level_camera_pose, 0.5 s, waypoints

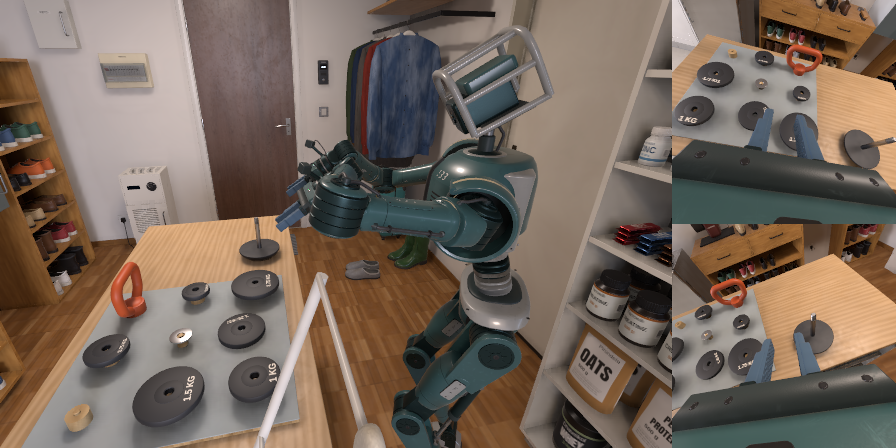R -144 357 1031, -83 56 -3, -3 1 100, 30. L -140 357 783, -80 57 -17, -21 0 98, 30. Base. Camera 632, 0 42 91, 100 1 0
R464589508417556497497501600030 L465589446420557483479500598030 B500500500

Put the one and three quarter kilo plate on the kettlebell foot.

R445633492420557481479502598030 L456631439420558485480499598030
